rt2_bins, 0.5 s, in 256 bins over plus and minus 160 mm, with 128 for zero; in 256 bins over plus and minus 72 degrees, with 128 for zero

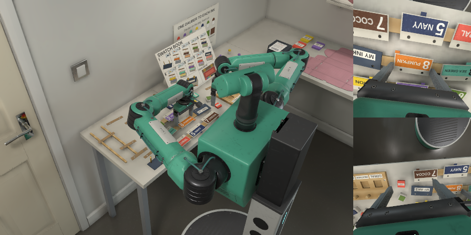R 381 -399 914, 0 0 -100, 0 100 0, 110. L 493 -238 820, 0 0 -100, 12 99 0, 99. Base. Camera -286 839 2055, 45 -58 -68, -79 -61 0

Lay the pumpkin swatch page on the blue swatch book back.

0 128 128 128 128 128 128 0 127 132 168 128 127 128 30 128 128 128
